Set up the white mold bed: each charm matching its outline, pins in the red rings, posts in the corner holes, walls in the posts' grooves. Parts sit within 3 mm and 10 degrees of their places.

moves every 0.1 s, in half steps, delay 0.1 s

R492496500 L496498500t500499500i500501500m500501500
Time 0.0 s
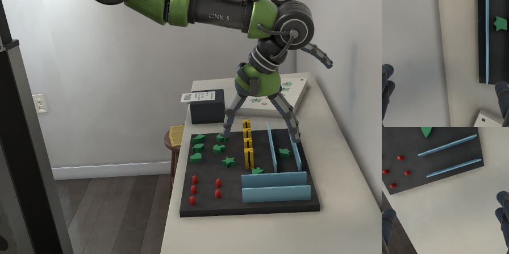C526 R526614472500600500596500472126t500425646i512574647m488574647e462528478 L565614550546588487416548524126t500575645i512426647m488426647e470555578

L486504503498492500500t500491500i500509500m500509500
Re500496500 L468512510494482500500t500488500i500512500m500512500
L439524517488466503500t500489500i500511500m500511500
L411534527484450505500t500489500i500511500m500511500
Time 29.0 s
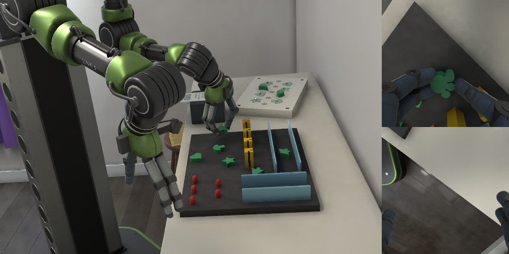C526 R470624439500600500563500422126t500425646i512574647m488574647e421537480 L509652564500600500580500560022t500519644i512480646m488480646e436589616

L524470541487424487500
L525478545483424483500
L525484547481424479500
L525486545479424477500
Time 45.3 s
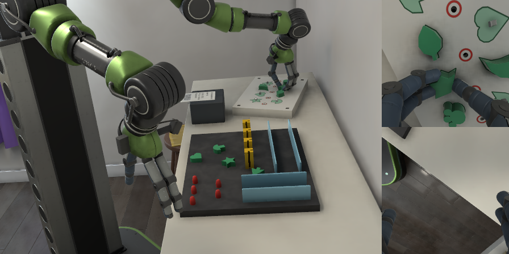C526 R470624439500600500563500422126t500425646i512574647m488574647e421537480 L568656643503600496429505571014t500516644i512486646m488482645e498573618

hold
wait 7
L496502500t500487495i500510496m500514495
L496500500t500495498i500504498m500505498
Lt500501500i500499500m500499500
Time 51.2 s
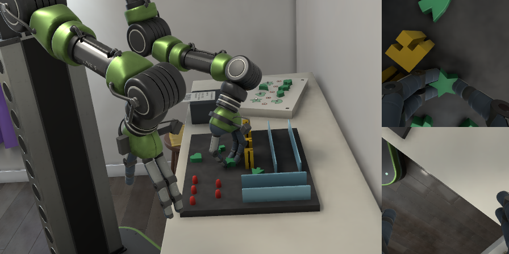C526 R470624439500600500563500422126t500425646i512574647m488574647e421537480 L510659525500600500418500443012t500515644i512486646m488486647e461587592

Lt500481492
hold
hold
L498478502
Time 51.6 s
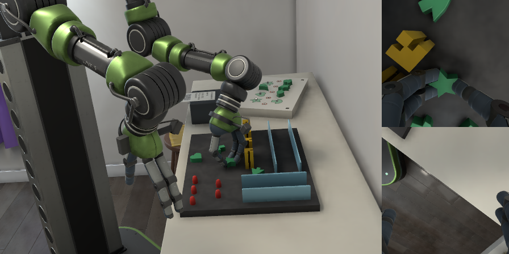C526 R470624439500600500563500422126t500425646i512574647m488574647e421537480 L510659525500600500418500443012t500515644i512486646m488486647e461587592

L500456504500498498500
L503432518508488492500
L506422536517476481500
L514428563528464470500
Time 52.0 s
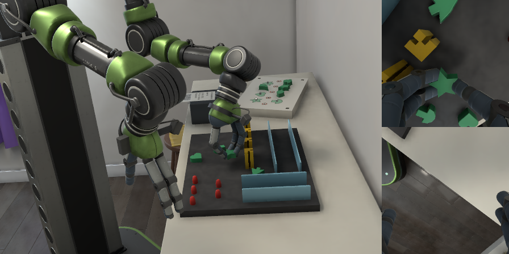C526 R470624439500600500563500422126t500425646i512574647m488574647e421537480 L511652526503600502420504440012t500515644i512486646m488486647e460588593

L521442585536454464500
L526456599544448461500
L528464605548446463500
L530470606552446465500
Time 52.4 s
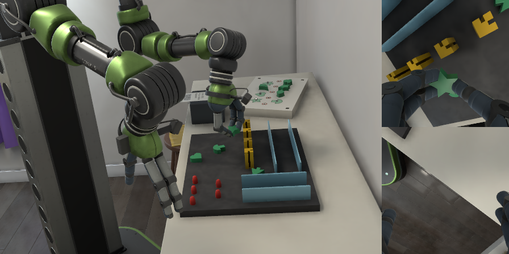C526 R470624439500600500563500422126t500425646i512574647m488574647e421537480 L515642541519595526442532425012t500515644i512486646m488486647e453589599

L532472608554446469500
L532474610557446475500
L534476610557446479500
L534476606557448485500
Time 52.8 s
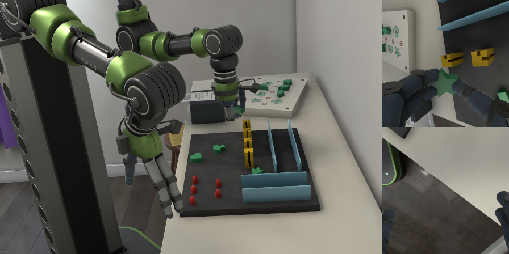C526 R470624439500600500563500422126t500425646i512574647m488574647e421537480 L521637560520578560474563427012t500515644i512486646m488486647e452589600

L534478600555452489500
L527482583548460493500
L520486563536470496500
L510490537522482499500
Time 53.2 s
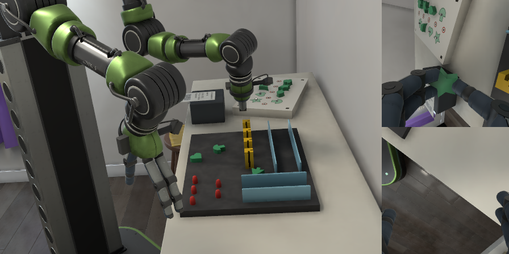C526 R470624439500600500563500422126t500425646i512574647m488574647e421537480 L526633576505555583496583445012t500515644i512486646m488486647e457589596

hold
hold
hold
hold
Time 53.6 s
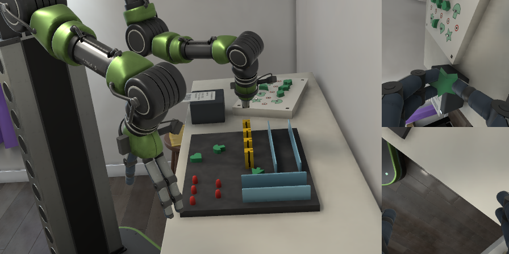C526 R470624439500600500563500422126t500425646i512574647m488574647e421537480 L527632579501549587499587451012t500515644i512486646m488486647e460588595

R494492504e500494500 L500496500
R494480504e500482500 L500484500e504484496
R494462504e500464500 L498466500e504466498
R494446504e496462502 L498446502e502452498
R494432504e500446500 L496434502e502446498
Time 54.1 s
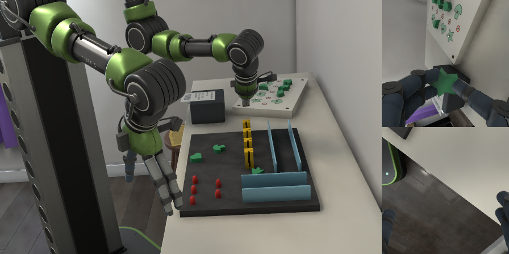C526 R470622439500600500563501422126t500425646i512574647m488574647e421535480 L528630579501549587499587451012t500515644i512486646m488486647e460586594

R492432506e502440498 L498432502e504444498
R492432506e504432496 L498434500e504442496
R494438506e504434498 L498440500e504442496
R494446504e500444500 L498450500e504442496
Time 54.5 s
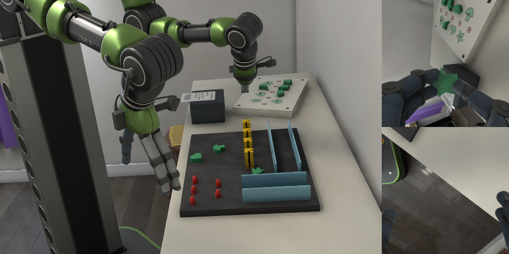C526 R470611439499600501563501422126t500425646i512574647m488574647e421526481 L527619579501549587499587451012t500515644i512486646m488486647e460576595

R494462504e504444496 L498466500e504454498
Re504462496
hold
hold
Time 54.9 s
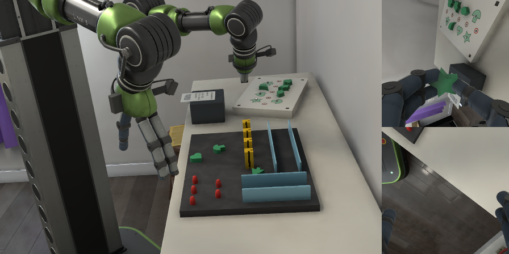C526 R470604439500600500563500422126t500425646i512574647m488574647e421518480 L527613579501549587499587451012t500515644i512486646m488486647e460568594

Lt500482492i500516493m500518492
R494496504
hold
L498498504500502500500
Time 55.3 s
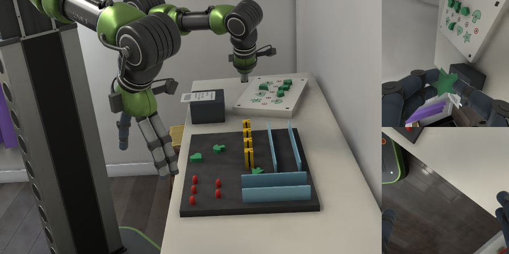C526 R470604439500600500563500422126t500425646i512574647m488574647e421517480 L528613579501549587499587451012t500515644i512486646m488486646e460568594

R494496504 L499506516492510500500
L504518530484522501500
L507534552472538504500
L512546569462550506500
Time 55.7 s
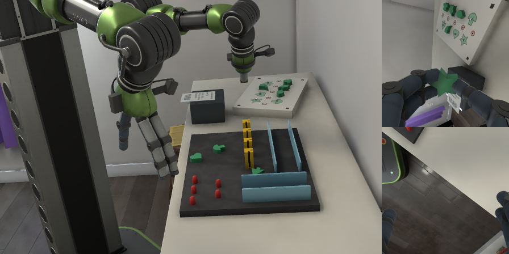C526 R470604439500600500563500422126t500425646i512574647m488574647e421518480 L528615582507554584495584446012t500515644i512486646m488486646e458569597

L515552583457560510500
L517556589453564515500
L519558589453568521500
L521560589455568525500
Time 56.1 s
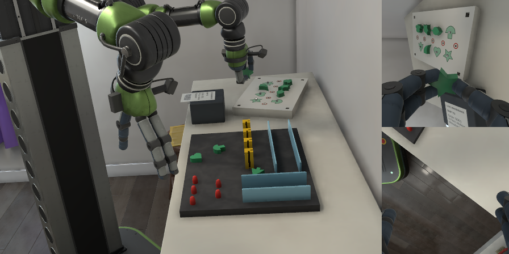C526 R470604439500600500563500422126t500425646i512574647m488574647e421517480 L532624595527574561468567433012t500515644i512486646m488486646e445570607

L523562587458568528500
L525562587462568530500
L525566589466570534500
L525568589470570538500
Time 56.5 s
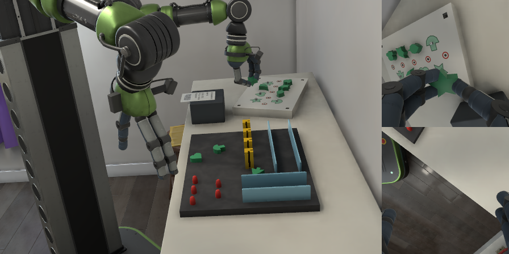C526 R470604439500600500563500422126t500425646i512574647m488574647e421517480 L536636609530591530433542439012t500515644i512486646m488486646e443570607

L523570583474570540500
L522570573480564539500
L515558551484550537500
L508542532490534531500
